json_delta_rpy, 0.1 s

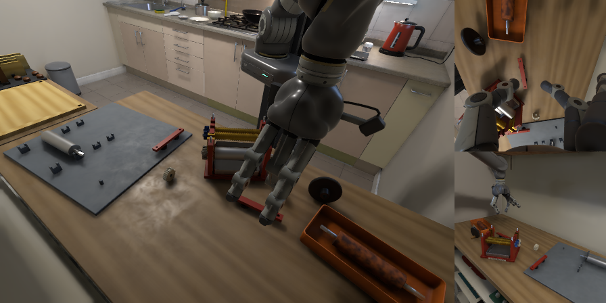R 480 511 195, 5 3 -100, 95 30 6, 42, tips 0 -34 176, 30 124 157, 0 32 178, -30 125 157. Base. Camera 745 682 480, -45 -62 -65, -84 54 7

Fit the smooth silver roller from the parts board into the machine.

{"arm": {"position": {"x": 14.0, "y": -19.6, "z": -0.3}, "rotation": {"roll": 0.5, "pitch": -0.4, "yaw": 0.5}}}
